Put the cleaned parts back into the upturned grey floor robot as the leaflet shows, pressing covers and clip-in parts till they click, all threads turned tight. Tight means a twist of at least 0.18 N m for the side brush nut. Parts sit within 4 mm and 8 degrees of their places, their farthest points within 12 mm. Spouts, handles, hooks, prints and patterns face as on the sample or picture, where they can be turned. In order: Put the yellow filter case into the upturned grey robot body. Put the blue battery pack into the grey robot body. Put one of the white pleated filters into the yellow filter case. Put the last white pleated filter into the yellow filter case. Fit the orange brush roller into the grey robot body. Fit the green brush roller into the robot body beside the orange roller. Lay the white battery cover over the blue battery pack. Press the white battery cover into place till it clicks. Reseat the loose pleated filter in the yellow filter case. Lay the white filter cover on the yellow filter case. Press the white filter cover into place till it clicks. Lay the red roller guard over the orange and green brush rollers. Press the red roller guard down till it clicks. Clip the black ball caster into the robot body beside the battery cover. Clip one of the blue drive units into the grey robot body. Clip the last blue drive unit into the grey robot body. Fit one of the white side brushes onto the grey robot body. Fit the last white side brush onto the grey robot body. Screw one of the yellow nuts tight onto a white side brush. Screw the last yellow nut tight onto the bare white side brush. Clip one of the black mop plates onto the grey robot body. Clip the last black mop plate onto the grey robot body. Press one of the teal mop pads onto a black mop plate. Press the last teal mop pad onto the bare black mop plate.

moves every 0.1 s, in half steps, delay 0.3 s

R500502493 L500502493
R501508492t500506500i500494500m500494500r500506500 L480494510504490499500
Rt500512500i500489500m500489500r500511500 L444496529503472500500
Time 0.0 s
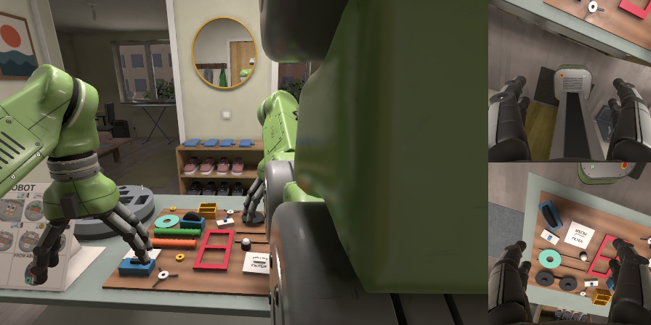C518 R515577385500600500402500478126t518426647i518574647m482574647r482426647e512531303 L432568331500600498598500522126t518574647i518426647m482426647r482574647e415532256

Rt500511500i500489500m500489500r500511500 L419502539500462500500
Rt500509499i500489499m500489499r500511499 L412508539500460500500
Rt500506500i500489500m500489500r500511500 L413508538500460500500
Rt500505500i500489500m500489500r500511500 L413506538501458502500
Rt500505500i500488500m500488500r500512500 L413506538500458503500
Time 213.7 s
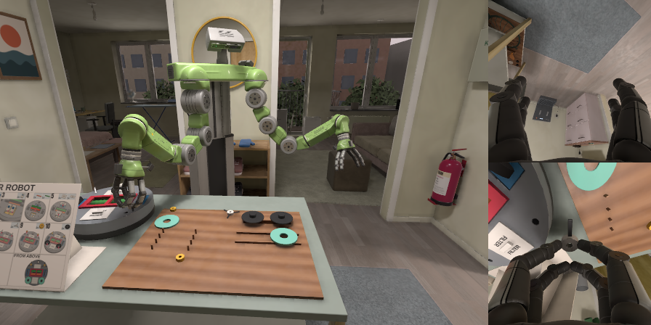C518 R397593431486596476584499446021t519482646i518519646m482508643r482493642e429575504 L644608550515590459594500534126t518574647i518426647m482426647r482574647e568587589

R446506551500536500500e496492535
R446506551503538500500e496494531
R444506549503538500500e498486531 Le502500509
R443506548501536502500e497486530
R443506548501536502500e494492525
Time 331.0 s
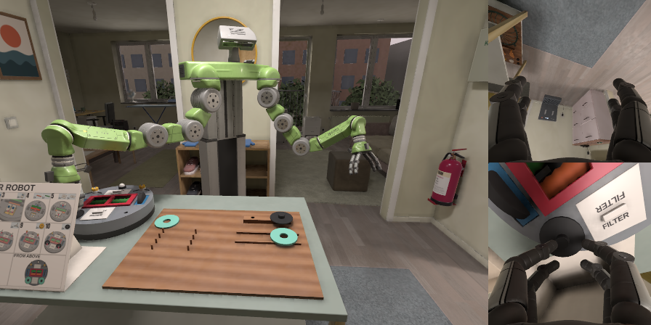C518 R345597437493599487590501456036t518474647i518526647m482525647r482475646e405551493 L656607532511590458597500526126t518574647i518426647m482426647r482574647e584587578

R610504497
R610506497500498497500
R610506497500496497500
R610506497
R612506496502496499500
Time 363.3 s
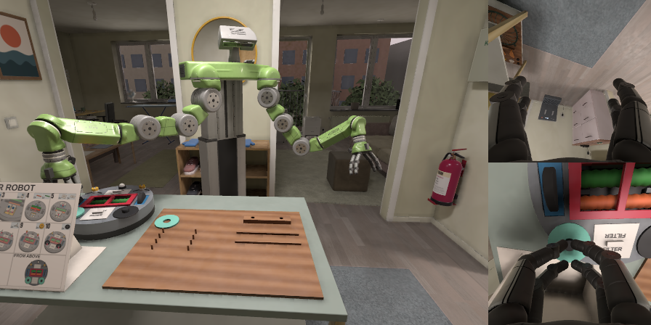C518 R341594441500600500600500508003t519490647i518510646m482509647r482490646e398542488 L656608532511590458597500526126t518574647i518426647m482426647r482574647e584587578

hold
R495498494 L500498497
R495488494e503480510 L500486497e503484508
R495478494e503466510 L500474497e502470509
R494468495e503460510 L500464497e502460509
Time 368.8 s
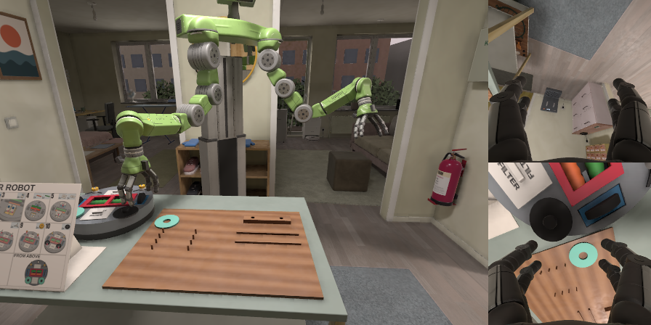C518 R405593448499600500539500592096t519444647i518556647m482556647r482444647e440533511 L656560532511590458597500526126t518574647i518426647m482426647r482574647e583540578

R540530500500480500500e524504535
R532538499500486500500e520508533
R526544498499490498500e517510530
R518548497
R512550499
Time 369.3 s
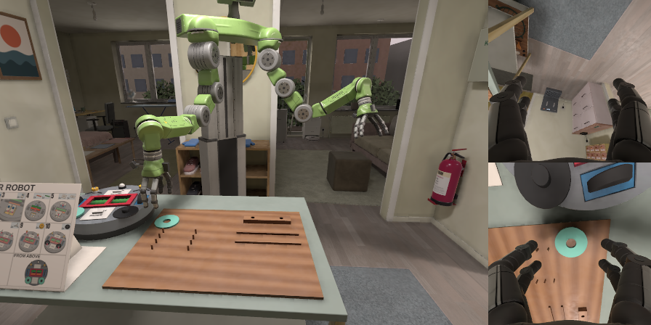C518 R419598449499600500514500599096t519444647i518556647m482556647r482444647e446534517 L656560532511590458597500526126t518574647i518426647m482426647r482574647e583539578

R505534496500500500500
R502516496
hold
hold
R498524497
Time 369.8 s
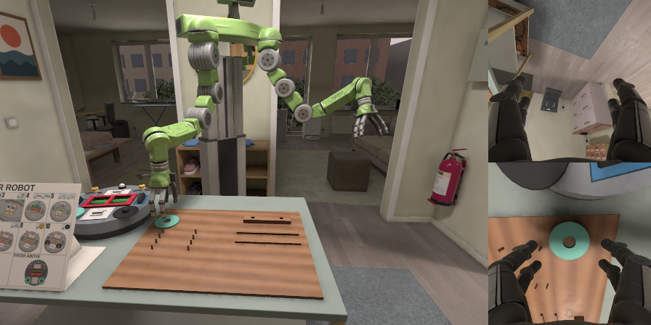C518 R422607449500600500511500599096t519444647i518556647m482556647r482444647e448537518 L656560532511590458597500526126t518574647i518426647m482426647r482574647e583539578

R498542497
R499550496
R498546494
R499542496
R499536496
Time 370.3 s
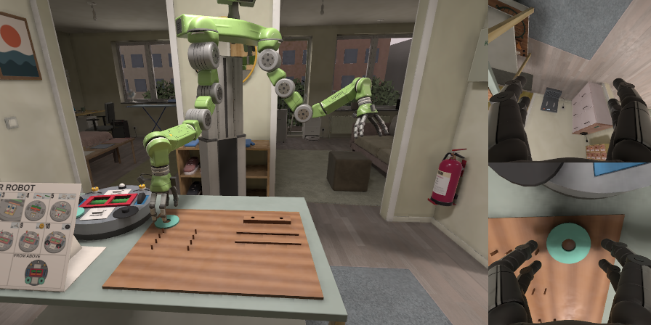C518 R423612450500600500511500599096t519444647i518556647m482556647r482444647e447538518 L656560532511590458597500526126t518574647i518426647m482426647r482574647e583539578

R499522496
R498510497
hold
hold
hold
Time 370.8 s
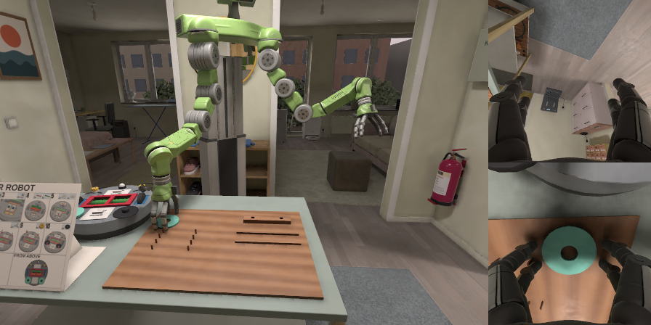C518 R423620449500600500511500599096t519444647i518556647m482556647r482445647e447540516 L656560532511590458597500526126t518574647i518426647m482426647r482574647e583539578

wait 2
R500508493
Rr500499499
hold
R499506496502500499500r500497499
hold
R499506506r500497500
R502506526r500496500
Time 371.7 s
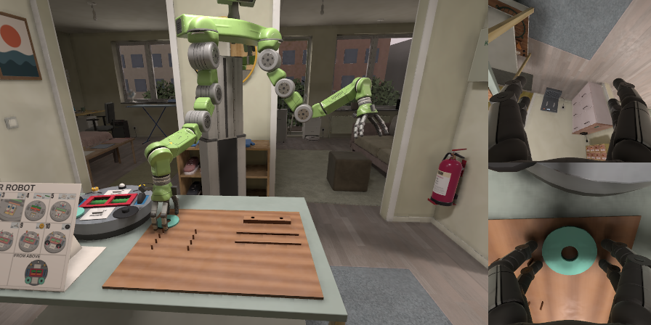C518 R423620449500600500511500599096t519444647i518556647m482556647r482446647e447541516 L656560532511590458597500526126t518574647i518426647m482426647r482574647e583539578

R504506542r500499500
R505506546
R506506548r500501500
R503506548r500501500
R503506548
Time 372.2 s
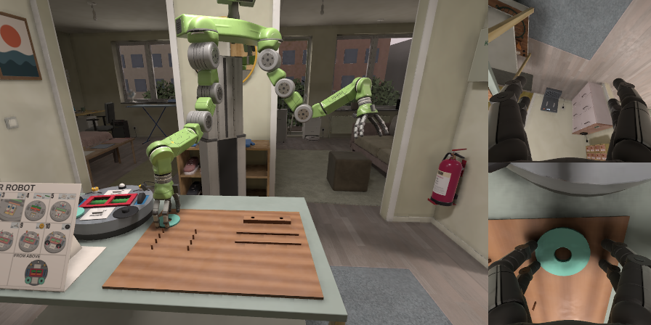C518 R423620455500600500511500599096t519444647i518556647m482556647r482443646e449541522 L656560532511590458597500526126t518574647i518426647m482426647r482574647e583539578

R505506546
R505506544
R504506542
R503506530
R501506512
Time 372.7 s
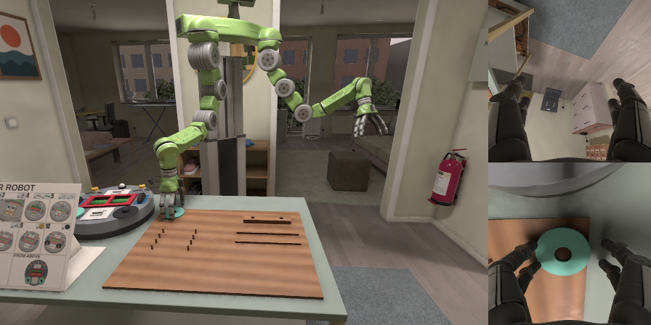C518 R425620469500600500511500599096t519444647i518556647m482556647r482443646e453542534 L656560532511590458597500526126t518574647i518426647m482426647r482574647e583539578

R498506497498500501500
R497508490496500501500
R499510488493500500500
R499510488493500500500
R498510491493500500500
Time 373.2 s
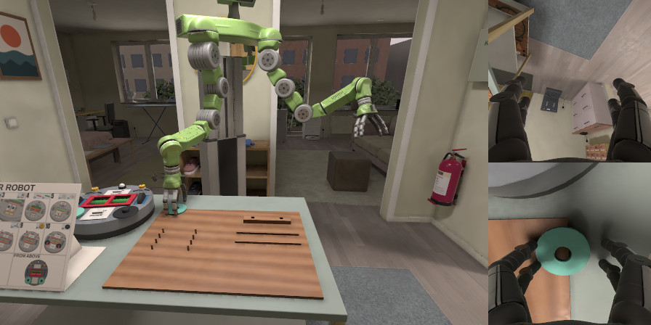C518 R425620476500600499511501599096t519444647i518556647m482556647r482443646e456541541 L656560532511590458597500526126t518574647i518426647m482426647r482574647e583539578

R499508488491500502500
hold
R498506494497500500500
R499506496
hold
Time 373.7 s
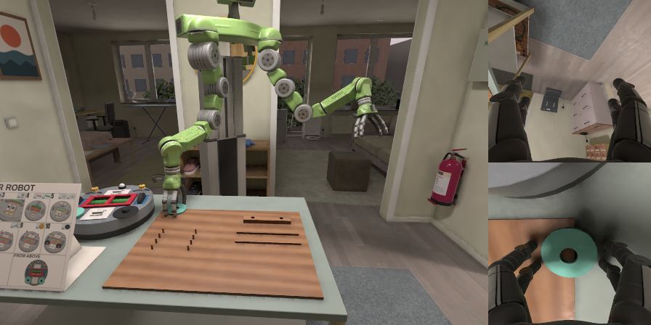C518 R425621473499600492511508599096t519444647i518556647m482556647r482444646e457542542 L656560532511590458597500526126t518574647i518426647m482426647r482574647e583539578

hold
Rm500499500
hold
R499508498
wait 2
Rt500506500i500495500m500495500r500506500
Rt500511500i500489500m500489500r500512500
Rt500511500i500488500m500488500r500513500
R500506497t500508500i500490500m500489500r500506500
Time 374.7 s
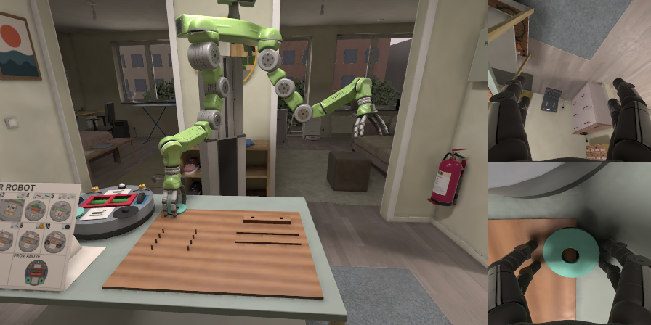C518 R425621473499600491511509599096t519444647i518556647m482556647r482444646e457542543 L656560532511590458597500526126t518574647i518426647m482426647r482574647e583539578

Ri500495500m500495500r500505500
Rt500497500i500499500m500499500r500502500
Rt500495500i500496500m500496500r500506500
hold
R499500496t500501500i500492500m500492500r500509500
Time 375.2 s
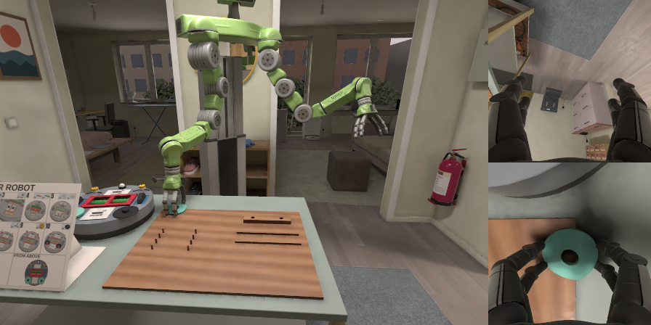C518 R425621473499600491511509599072t519456647i518544647m482544647r482455646e457542543 L656560532511590458597500526126t518574647i518426647m482426647r482574647e583539578

R498490494t500503500r500508500
R497484490503500500500t500504500i500496500r500504500
R496484485506500501500t500505500i500505500m500504500r500495500
R498490487506500498500r500494500
R498498491i500505500r500495500
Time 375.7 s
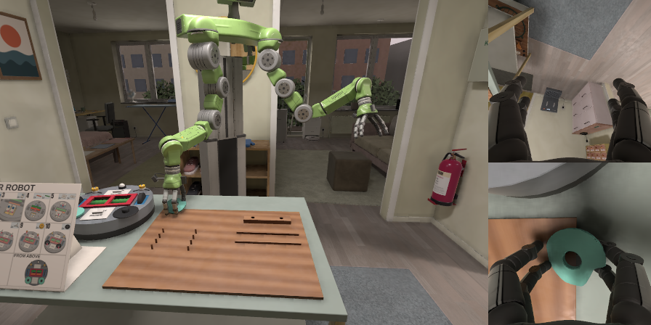C518 R425620473499600491511509599068t519454647i518537647m482538647r482463646e457542543 L656560532511590458597500526126t518574647i518426647m482426647r482574647e583539578

hold
hold
hold
R498496491504500499500
R497486482507500500500
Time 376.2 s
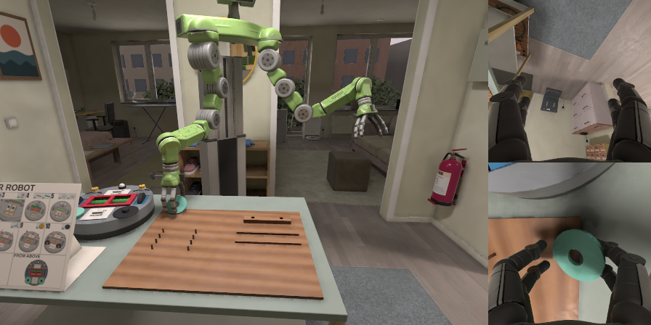C518 R425617471500600494511506599067t519458647i518541647m482541647r482459646e456541540 L656560532511590458597500526126t518574647i518426647m482426647r482574647e583539578

R496484478507500500500
R498486481507500500500
R499492486506500501500
hold
hold
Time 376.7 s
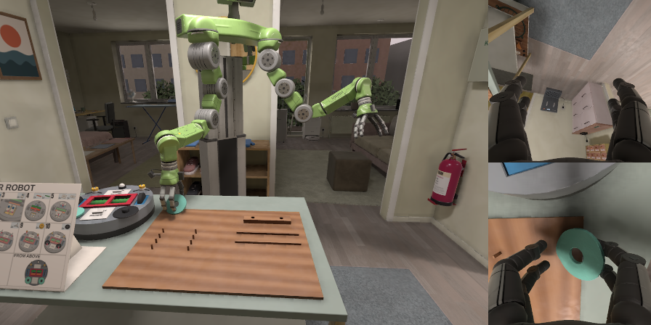C518 R424614469500600498511502599067t519458647i518542647m482542647r482458646e454540537 L656560532511590458597500526126t518574647i518426647m482426647r482574647e583539578

hold
R501512494503500498500
R501518492506502498500
R502520489507502500500
R502522489506502501500
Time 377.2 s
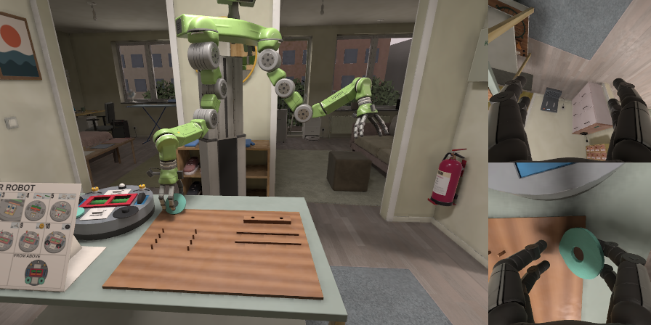C518 R425612468499600500511500599067t519458647i518542647m482542647r482458646e453540535 L656560532511590458597500526126t518574647i518426647m482426647r482574647e583539578

R501522492504502499500
R501520492506502498500
R501520492506502498500
R503520490504502499500
R502516493503502500500
